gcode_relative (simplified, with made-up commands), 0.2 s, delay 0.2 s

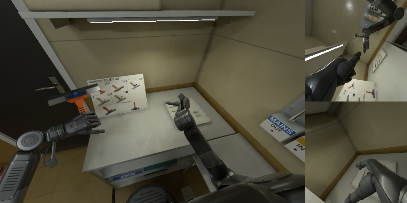R 499 -272 1037, 88 23 -42, 26 -97 0, 96, tips 15 -9 124, 24 103 125, 6 103 126, -10 40 66, -21 39 60. L 431 161 1027, 50 -56 -66, 7 78 -62, 0, tips 69 -93 79, 22 -43 72, 5 -38 68, -11 -38 68, -29 -46 77. Base. Head -14 42. Camera 74 -20 1460, 71 -18 -68, -25 -97 0

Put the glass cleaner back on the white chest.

G4 P0
